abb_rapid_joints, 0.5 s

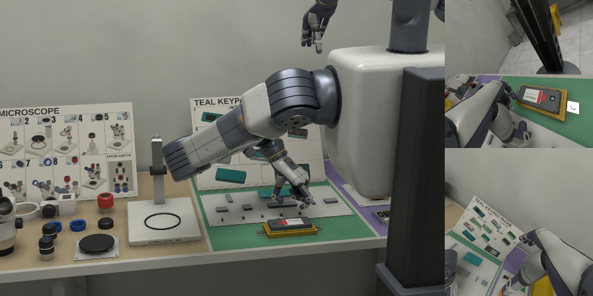R joints 116 15 -84 92 -101 93 -104, 544 29 1251, 0 0 -100, 100 0 0, 96, tips 15 -12 123, 21 106 124, 4 106 125, -13 107 122, -28 104 102. L joints 47 37 -65 96 93 -86 -85, 410 115 831, 0 1 -100, 71 71 1, 32, tips 15 -14 109, 15 -80 110, 7 -43 74, -10 -40 66, -21 -39 59. Torso joints 731. Base. Camera -1024 553 1530, 93 -16 -33, -17 -99 -1
T_ROB_R: MoveAbsJ [115.5,14.6,-84.0,91.6,-101.0,93.2,-103.9], vmax, fine, tool0;
T_ROB_R: g_MoveTo 96.0;
T_ROB_R: Set_thumb [14.9,-12.0,123.1];
T_ROB_R: Set_index [21.1,105.6,124.2];
T_ROB_R: Set_middle [3.9,106.3,125.3];
T_ROB_R: Set_ring [-12.5,106.7,121.6];
T_ROB_R: Set_little [-28.1,104.4,102.2];
T_ROB_L: MoveAbsJ [46.6,37.2,-65.3,95.7,93.0,-85.5,-85.5], vmax, fine, tool0;
T_ROB_L: g_MoveTo 32.4;
T_ROB_L: Set_thumb [15.4,-14.2,108.7];
T_ROB_L: Set_index [15.3,-79.9,109.8];
T_ROB_L: Set_middle [6.6,-43.3,74.5];
T_ROB_L: Set_ring [-9.5,-40.3,65.7];
T_ROB_L: Set_little [-21.5,-39.3,59.4];
Set_torso [731.0];
Set_base [0.0,0.0,0.0];

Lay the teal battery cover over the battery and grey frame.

T_ROB_R: MoveAbsJ [115.5,14.6,-84.1,91.7,-101.0,93.2,-103.8], vmax, fine, tool0;
T_ROB_L: MoveAbsJ [41.6,41.1,-58.8,97.8,84.9,-66.9,-55.6], vmax, fine, tool0;
T_ROB_L: g_MoveTo 32.6;
T_ROB_L: Set_thumb [15.3,-13.7,109.3];
T_ROB_L: Set_index [15.1,-80.0,109.8];
T_ROB_L: Set_middle [6.6,-43.3,74.6];
T_ROB_L: Set_ring [-9.6,-40.3,65.1];
T_ROB_L: Set_little [-21.3,-39.3,58.9];
Set_base [0.0,-0.2,0.0];
